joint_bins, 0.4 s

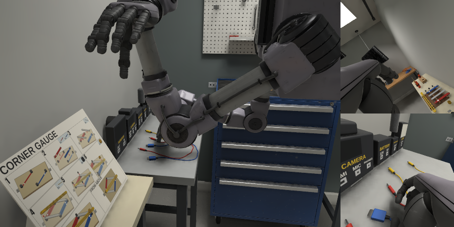R joints 0 7 109 154 86 -89, 483 -295 30, 39 7 -92, 9 -100 -4, 14, tips 16 26 108, 23 67 109, 5 44 74, -11 40 66, -27 37 59. L joints 48 -5 117 -81 -107 19, 407 406 497, 12 51 -85, -6 -85 -52, 96, tips 15 12 123, 26 -105 124, 5 -106 125, -16 -106 122, -40 -102 103. Torso joints 527. Base. Camera 227 880 571, 16 -93 -32, -99 -17 0

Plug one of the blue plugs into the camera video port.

134 120 108 115 121 139 36 128 128 128 128 128 128 128 128 128 128 128 128 128 128 128 128 128 128 128 128 128 255 128 128 128 128 128 128 128 128 128 128 128 128 128 128 128 128 128 128 128
